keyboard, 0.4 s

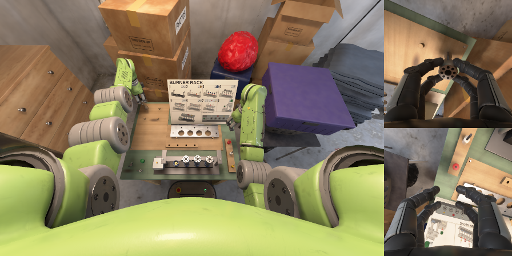R 247 644 357, 0 100 0, -94 0 -35, 30, tips 18 -23 147, 18 23 146, -18 23 146, -18 -23 147. L -341 688 582, 0 100 0, -34 0 94, 16, tips 18 16 146, 18 -16 145, -18 -15 146, -18 16 146. Base. Head 0 62. Camera 793, 0 88 47, 100 0 0

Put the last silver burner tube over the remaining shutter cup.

R> x1 L> d14 r42 s12 e1 x15 thumb 0 3 1 index 0 -6 3 middle 0 -6 3 ring 0 5 2
